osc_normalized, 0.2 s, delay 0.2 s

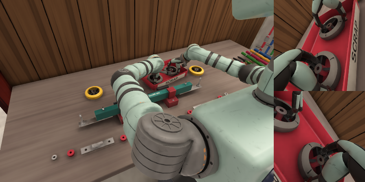R 636 -235 25, 2 -1 -100, 94 34 1, 55, tips 13 6 104, 18 73 106, 4 74 105. L 605 -81 24, 0 0 -100, -86 50 0, 55, tips 12 -6 105, 17 -72 105, 4 -74 105. Base. Camera -55 344 636, 67 -31 -67, -41 -91 1

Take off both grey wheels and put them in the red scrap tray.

[0.003, -0.001, 0.004, 0.000, 0.000, 0.000, -0.42, 0.000, -0.038, 0.000, -0.007, 0.025, 0.000, 0.000, 0.019, 0.000, -0.004, 0.000, 0.006, 0.000, 0.000, 0.000, -0.42, 0.000, 0.038, 0.000, -0.006, -0.026, 0.000, 0.000, -0.019, 0.000, 0.000, 0.000, 0.000]
